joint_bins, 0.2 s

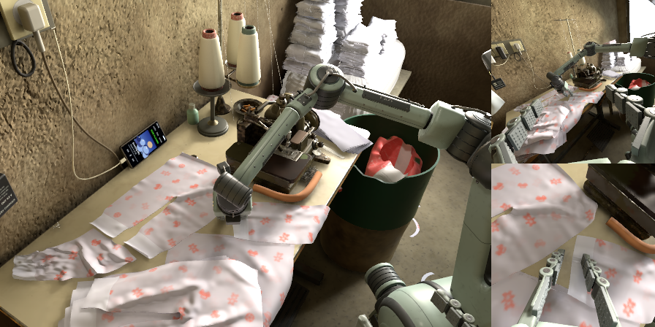R joints 105 34 -117 80 -93 100 142, 611 -319 774, -9 -52 -85, -98 18 0, 36. L joints 31 42 2 116 -58 74 -39, 468 128 1018, 11 -99 -7, -99 -10 -6, 116. Torso joints 237. Camera 752 368 1536, -19 -74 -65, -97 24 1

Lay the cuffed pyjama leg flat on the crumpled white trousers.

127 129 128 128 127 127 128 79 128 128 128 128 128 128 128 255 128
